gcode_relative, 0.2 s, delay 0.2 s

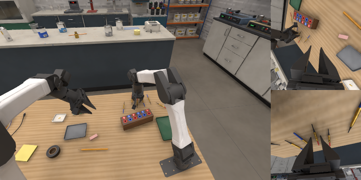R 490 -226 864, 32 -12 -94, 35 94 0, 27. L 365 58 1019, 5 -61 -79, -20 77 -61, 29. Camera -80 -26 1503, 72 -23 -66, -31 -95 0

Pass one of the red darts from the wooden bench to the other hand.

T1 G91 G1 X0.8 Y0.1 Z0.1 A0.0 B0.0 C0.0 S0.7
